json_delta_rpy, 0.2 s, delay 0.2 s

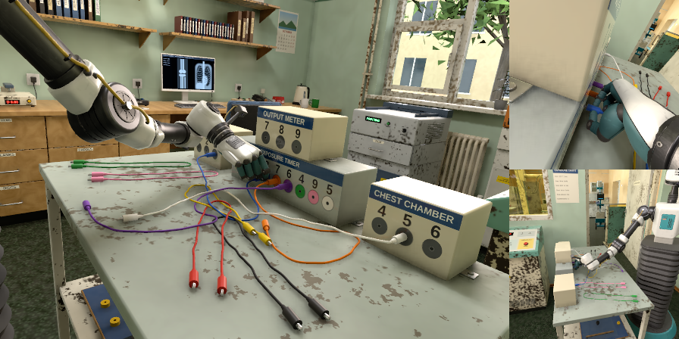R 414 -608 833, 9 -43 -90, -74 -63 22, 1, tips 18 35 106, 19 57 107, 6 46 62, -10 44 56, -22 42 51. Base. Camera -440 -633 1109, 96 5 -27, 7 -99 8

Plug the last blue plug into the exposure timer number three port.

{"arm": {"position": {"x": 3.3, "y": -2.7, "z": 1.1}, "rotation": {"roll": 0.0, "pitch": -0.1, "yaw": -0.5}, "grip": 0.00}}
